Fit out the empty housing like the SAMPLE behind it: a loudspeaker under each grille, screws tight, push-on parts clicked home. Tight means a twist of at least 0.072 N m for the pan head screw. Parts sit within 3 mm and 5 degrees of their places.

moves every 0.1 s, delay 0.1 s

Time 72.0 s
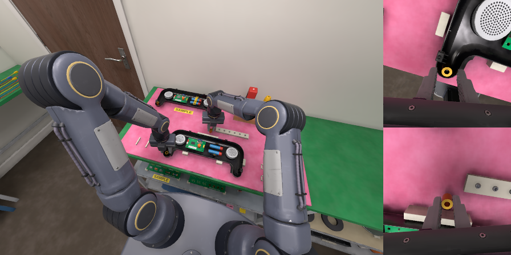C552 R525666374500600500600500497017e554572312 L465662338500600500600500494031e442538304

R513479470500507500500 L498494521500516500500
R517481460499509500500e519467474 L497496528500518500500
R519485455499511500500e520469472 L496498531501519500500
R519491454499511500500 L496500532501520500500
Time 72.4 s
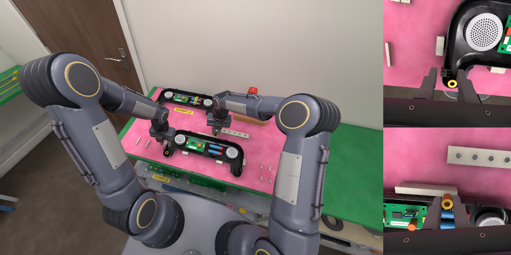C552 R531657358500600500599500483017e562556300 L463660350500600500594500467031e439540308

R519497454500511500500 L496501532500520500500
R518500455500511500500 L497502532500519500500
R518502456499510500500 L497503531501519500500
R519503455499510500500 L496504532501519500500
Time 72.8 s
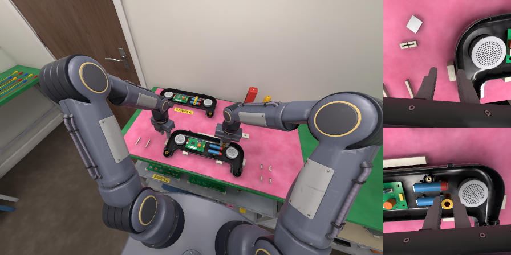C552 R538657341500600500595500469017e566548290 L462661363500600499583499444031e438544314

R519504455500511500500 L495505532501519501500
R518505455500511500500 L496506531501519501500
R517504458499510500500 L497507529500519500500
R515504463499508500500 L497508526500518500500
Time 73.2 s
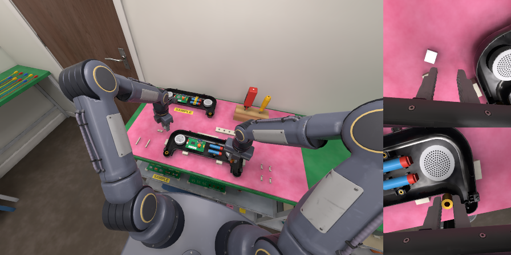C552 R546659322500600500589501454017e570541279 L460664377500600500563500422031e437551323

R511504473500506499500 L498507519501516500500
R507504482500504499500 L498505512501513500500
R504502492500502500500 L499502505501507500500
L500500500500502500500
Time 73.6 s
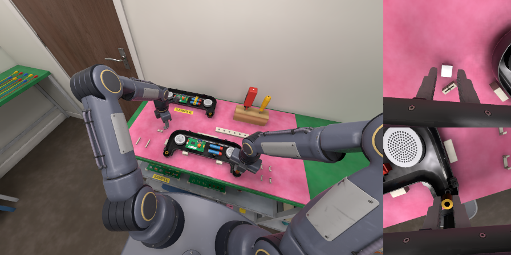C552 R550661312500600500585500447017e571538272 L459667384500600500544500410031e436557329

hold
L500499499
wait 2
R499500499
hold
